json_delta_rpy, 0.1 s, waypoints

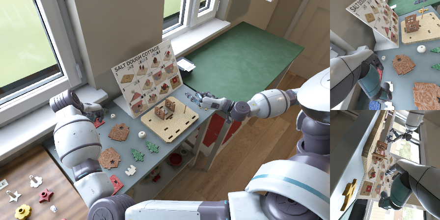R 650 -249 102, 91 -38 -15, 40 89 21, 42, tips 24 28 136, 30 124 155, 9 56 78. L 852 287 81, -16 10 -98, -47 87 16, 30, tips 24 -23 135, 24 -93 136, 9 -55 93. Base. Camera 226 533 926, 42 -50 -75, -72 -69 6

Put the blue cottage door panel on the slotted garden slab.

{"right": {"position": {"x": 0.1, "y": -0.4, "z": -0.1}, "rotation": {"roll": 0.1, "pitch": 0.1, "yaw": 0.6}, "thumb": {"thumb_x": 0.0, "thumb_y": 1.1, "thumb_z": 0.4}, "index": {"index_x": -0.8, "index_y": -0.9, "index_z": 0.0}, "middle": {"middle_x": 0.0, "middle_y": -1.0, "middle_z": 0.8}}, "left": {"position": {"x": 29.6, "y": 94.0, "z": -16.6}, "rotation": {"roll": 3.0, "pitch": -2.4, "yaw": 6.4}, "grip": 0.26, "thumb": {"thumb_x": 0.0, "thumb_y": 0.2, "thumb_z": 0.0}, "index": {"index_x": -0.4, "index_y": -0.1, "index_z": 0.0}, "middle": {"middle_x": -0.3, "middle_y": 0.9, "middle_z": 0.3}}, "base": {"forward": -0.6, "left": 0.4, "turn_left": 0.0}}
